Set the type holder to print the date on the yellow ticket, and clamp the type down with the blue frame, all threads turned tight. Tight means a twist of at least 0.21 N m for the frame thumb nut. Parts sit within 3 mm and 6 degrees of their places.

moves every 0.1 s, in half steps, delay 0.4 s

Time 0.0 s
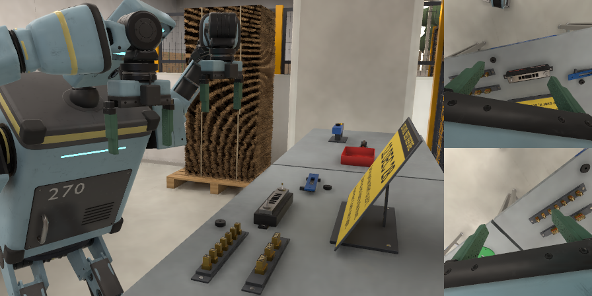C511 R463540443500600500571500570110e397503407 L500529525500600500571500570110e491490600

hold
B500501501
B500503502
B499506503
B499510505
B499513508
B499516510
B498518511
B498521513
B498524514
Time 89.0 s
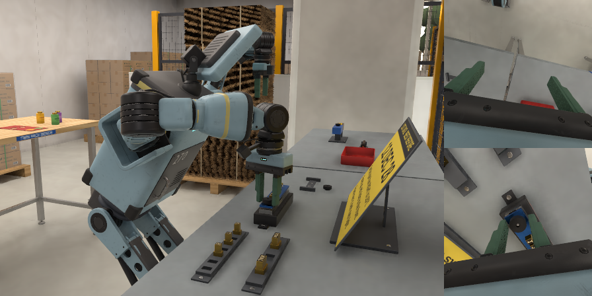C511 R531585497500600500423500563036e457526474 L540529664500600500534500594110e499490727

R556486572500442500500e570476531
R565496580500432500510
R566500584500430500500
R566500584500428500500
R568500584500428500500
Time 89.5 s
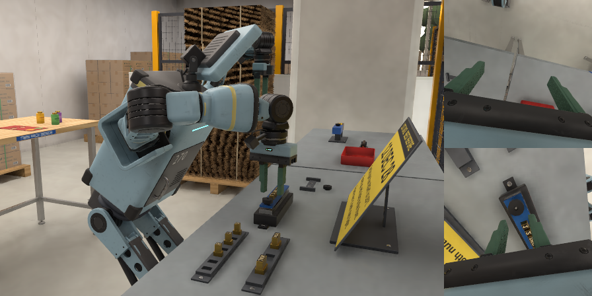C511 R535579503500600500413500549036e463523476 L540529664500600500534500594110e499490727

R568500585500430500500
R566500586499430498500e575502565
R566500584499428498500e570502570
R566500584500428500500
R568500584502428499500
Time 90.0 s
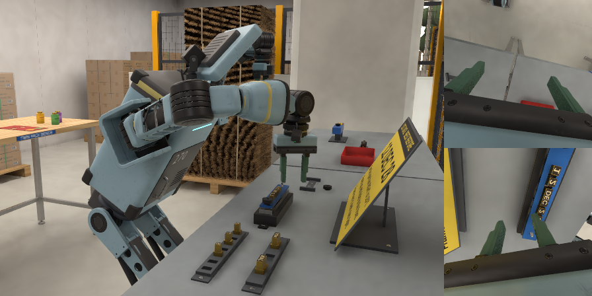C511 R553579526499600500401499485046e486521489 L540529664500600500534500594110e499489727

R568500584502430499500
R566502584499430498500
R565506582499430498500
R562514577500434500500
R543532555499454498500
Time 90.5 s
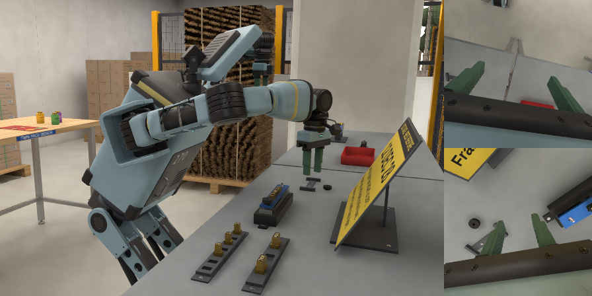C511 R569579547499600500428499431046e505523509 L540529664500600500534500594110e499490727

R524548529499474498500
R510548508
R504540501
R501522498499500498500
hold
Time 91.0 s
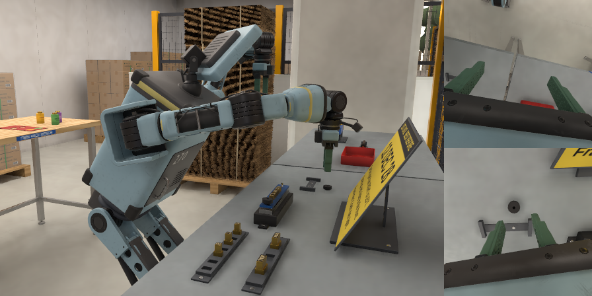C511 R587582571499600500486500401046e518531536 L540529664500600500534500594110e499490727

hold
hold
R500514500
R499528498
R499536498
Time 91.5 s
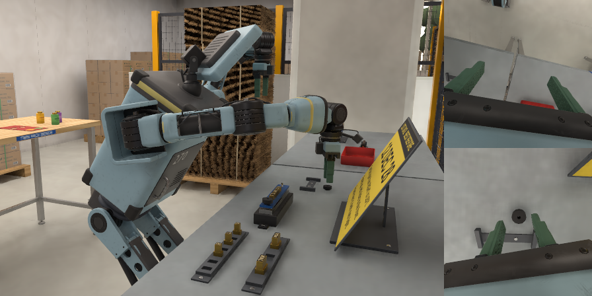C511 R588591572500600500491500400046e519535537 L540529664500600500534500594110e499490727

R499532498
R499520498
hold
hold
R498500501500500500469
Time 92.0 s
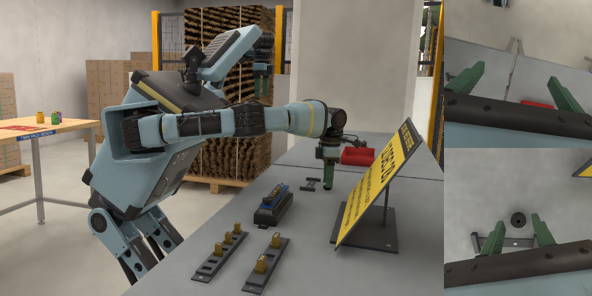C511 R588595571500600500490500400046e520538536 L540529664500600500534500594110e499490727

hold
hold
hold
hold
hold
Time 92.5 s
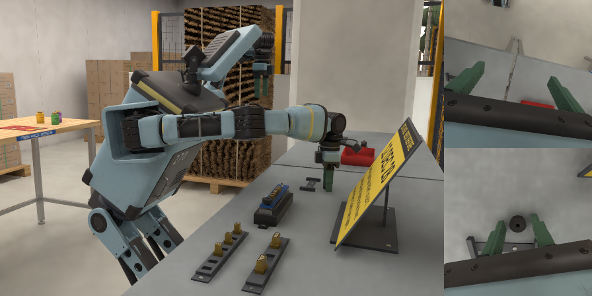C511 R588598571500600500490500400037e520539535 L540529664500600500534500594110e499490727

R500484500500498500500
R500464500500494500500
R500434500500488500500
R498414501500480500500
R490410492500464500500
R479424485501446502500
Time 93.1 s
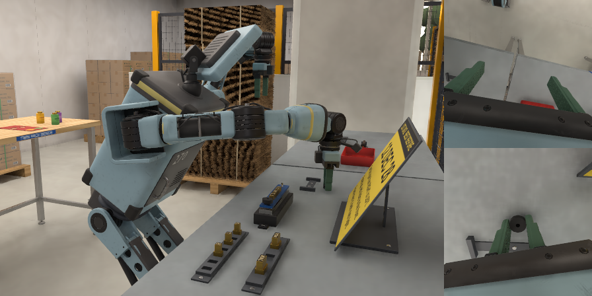C511 R588598571500600500491500400026e519538535 L540529664500600500534500594110e499490727

R471452475501432502500
R465480470500424500500
R462496467500420500500e478488440
R460498467501420502500
R460500467501420502500
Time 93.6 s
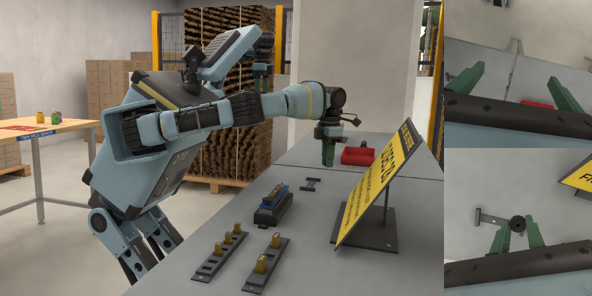C511 R586576570500600500519500402026e517528534 L540529664500600500534500594110e499490727

R460502467498420501500
R460500467498420501500
R460500467501422502500
R460500467501422502500
R460500467500420500500
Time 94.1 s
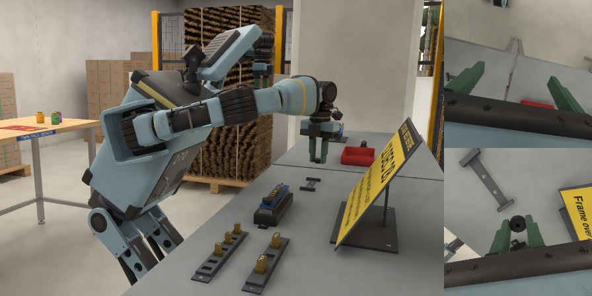C511 R577574562500600500576500435026e511526518 L540529664500600500534500594110e499490727

R461500469500420500500
R461500469499420502500
R462500467499420502500e469506463
R462500467501420502500e467504463
R460500467501420502500e465510462
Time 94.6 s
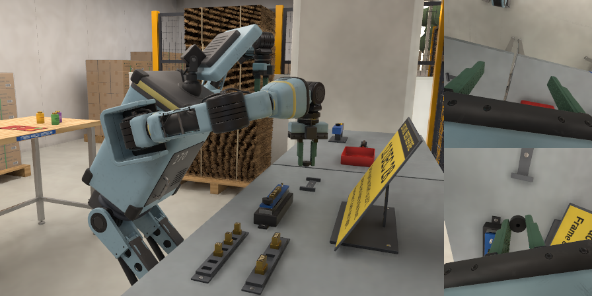C511 R566574553500600500600500505026e504528504 L540529664500600500534500594110e499490727

R461500469498420501500e466512464
R463500468498422501500e467510467
R465500470501428502500e468506471
R474500478501446502500e475510478
R482498486500464500500e484506486
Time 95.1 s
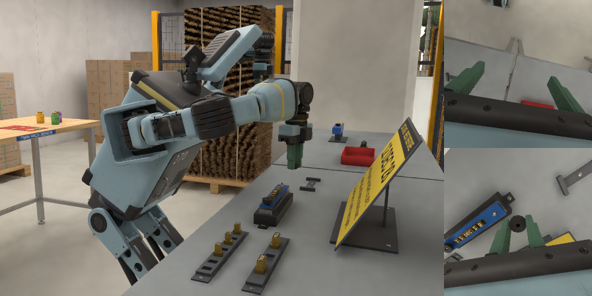C511 R554574543500600500563500578026e495531494 L540529664500600500534500594110e499490727

R492502494498482501500
hold
R500500500
hold
hold
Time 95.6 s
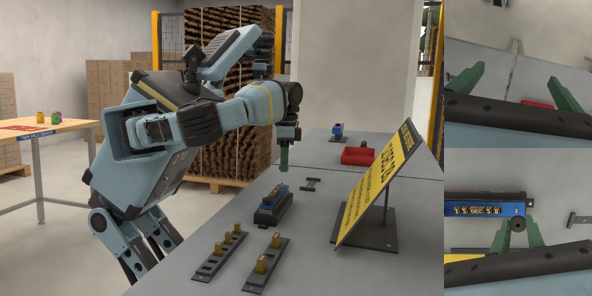C511 R546573536500600500510500600026e488533487 L540529664500600500534500594110e499489727

hold
R501512502
R501526502
R500536500
R500536500502500499500
R498528501
